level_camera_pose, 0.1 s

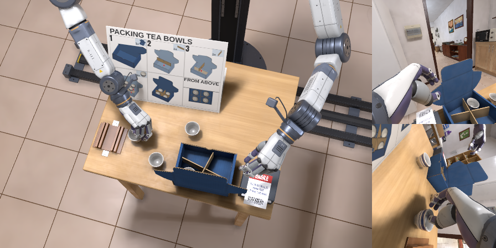R -241 1427 464, -12 85 -51, 88 -15 -45, 18, tips 15 30 125, 24 63 125, 6 64 125, -10 40 66, -22 39 59. L 116 1225 299, -62 77 -17, 29 42 86, 23, tips 15 -28 124, 24 -66 126, 7 -66 125, -10 -40 66, -21 -39 59. Base. Camera 1478, -5 94 33, 100 5 0
R440857366488585449588485455018t500500500i500500500m500500500r500500500l500500500 L529806325438577483529542586023t500500500i500500500m500500500r500500500l500500500 B500500500

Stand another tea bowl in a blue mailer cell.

R440859366488585449588485455019l501500500 Lr500499500l500499499
